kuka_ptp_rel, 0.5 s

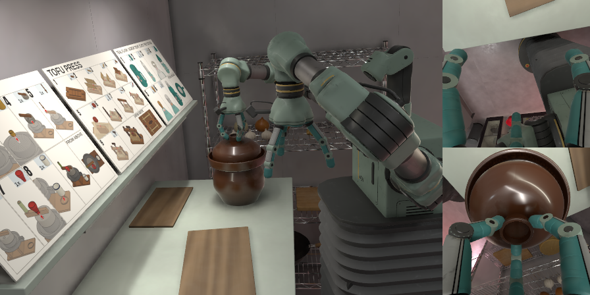R joints 140 60 -124 92 -111 125 -127, 443 -427 1073, -1 -1 -100, 34 -94 0, 41, tips 0 -28 146, 25 15 146, -24 14 146. L joints 136 43 -90 108 -98 137 -58, 343 199 1182, 0 0 -100, 19 -98 0, 142, tips 0 82 147, 71 -41 147, -71 -41 147. Torso joints 283. Base. Camera 503 1137 1524, 0 -95 -30, -100 3 -8

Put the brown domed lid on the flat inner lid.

R: PTP_REL {A1 -0.20, A2 0.19, A3 0.02, A4 0.13, A5 -0.05, A6 -0.23, A7 0.10}
R: GRIP(22.8)
R: SET_thumb({thumb_x 0.0, thumb_y -24.8, thumb_z 13.3})
R: SET_index({index_x 27.4, index_y 19.4, index_z 19.5})
R: SET_middle({middle_x -26.8, middle_y 18.7, middle_z 18.5})
